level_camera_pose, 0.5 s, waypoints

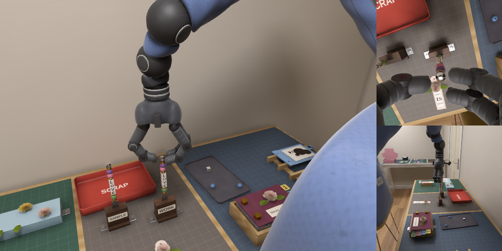R -74 406 592, 1 100 0, 100 -1 6, 20, tips 0 -22 159, 15 21 160, -15 20 160. Camera 609, 0 46 89, 100 1 0
R482601398501600500600499506020t500500500i500500500m500500500

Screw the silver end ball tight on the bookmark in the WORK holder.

R483601399500600500551500586020m500499500
